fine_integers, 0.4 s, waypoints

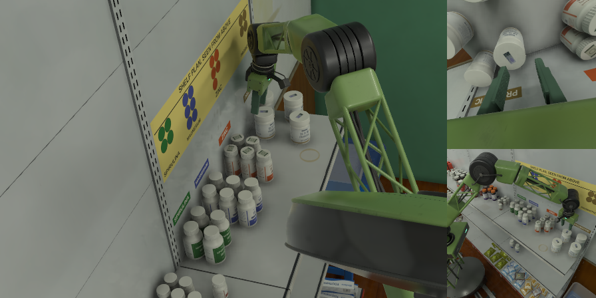R 1012 -44 116, 13 13 -98, -68 73 1, 47. Base. Camera -385 528 1145, 75 -24 -61, -38 -92 -11
101170,-4425,11646,-10927,27682,1069,4694,0,0,0

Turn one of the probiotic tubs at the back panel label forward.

108830,-9612,11767,-15851,23881,2539,4694,-14,12,0
